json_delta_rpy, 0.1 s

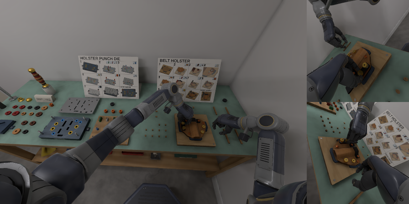R 433 -334 70, 0 1 -100, 79 61 0, 12, tips 15 28 124, 15 65 125, 7 43 74, -10 40 66, -22 39 59. L 487 -155 50, 0 0 -100, 37 93 0, 5, tips 14 -34 124, 15 -64 125, 7 -44 63, -10 -42 57, -22 -42 51. Base. Head 3 48. Camera 113 1 640, 67 4 -74, 5 -100 0

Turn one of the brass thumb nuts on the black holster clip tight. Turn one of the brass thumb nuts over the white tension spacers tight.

{"right": {"position": {"x": -0.1, "y": 0.3, "z": 0.2}}, "left": {"position": {"x": -0.8, "y": 0.2, "z": -0.8}, "rotation": {"roll": 0.0, "pitch": 0.2, "yaw": 10.7}, "grip": 0.08}}
